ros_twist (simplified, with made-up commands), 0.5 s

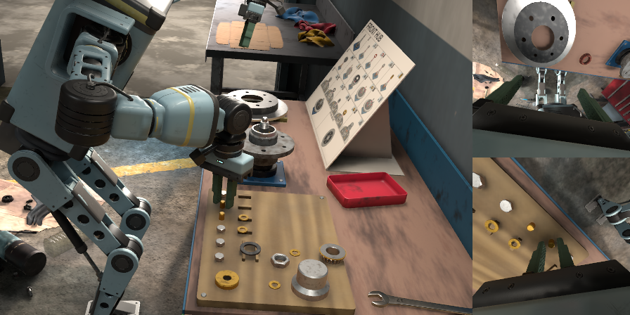R 373 -418 18, -1 0 -100, -82 57 0, 23. L 420 227 209, -23 -27 -94, 5 -96 27, 110. Base. Camera 346 -1474 654, 4 89 -45, 100 -1 7

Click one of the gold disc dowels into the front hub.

right_twist: {linear: {x: 0.001, y: 0.001, z: -0.008}, angular: {x: 0.00, y: 0.00, z: 0.00}}
right_gripper: {position: 0.000}
left_twist: {linear: {x: 0.000, y: 0.000, z: 0.000}, angular: {x: 0.00, y: 0.00, z: 0.00}}
left_gripper: {position: 0.110}
cmd_vel: {linear: {x: 0.000, y: 0.000}, angular: {z: 0.000}}
